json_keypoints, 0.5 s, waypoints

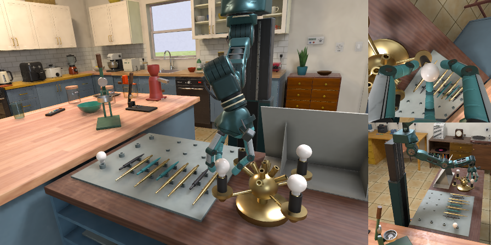R 673 133 172, 16 -21 -96, 10 -97 23, 53, tips 0 -34 152, 30 18 153, -30 17 153. Base. Camera 1201 335 481, -82 -48 -31, -49 87 -6
{"arm": {"points": [653.9, 158.6, 287.9, 669.6, 168.3, 163.8, 676.8, 97.8, 180.7], "thumb": [0.0, -34.5, 152.5], "index": [30.4, 17.6, 152.6], "middle": [-30.0, 17.3, 152.6]}, "base": [0.0, 0.0, 0.000]}

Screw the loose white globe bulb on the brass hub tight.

{"arm": {"points": [641.6, 134.3, 288.8, 644.1, 152.9, 164.7, 702.2, 111.3, 181.3], "thumb": [0.0, -34.6, 152.5], "index": [30.4, 18.0, 152.5], "middle": [-30.1, 17.5, 152.5]}}
